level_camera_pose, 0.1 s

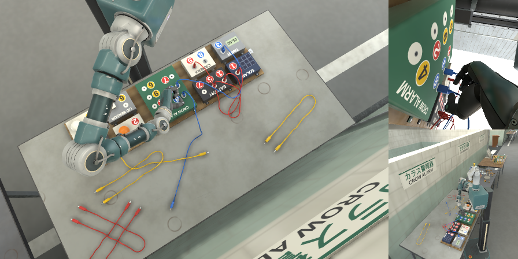R -58 1112 430, 73 52 45, -49 -7 87, 11, tips 17 29 106, 18 65 108, 7 44 74, -10 40 66, -21 39 59. Base. Camera 1187, 0 97 24, 100 0 0
R485778358573552545451493587011t500500500i500500500m500500500r500500500l500500500 B500500500

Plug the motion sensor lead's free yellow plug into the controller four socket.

R486770353575558531466494594008t500499500i500501500m500500501r500500501l500500501
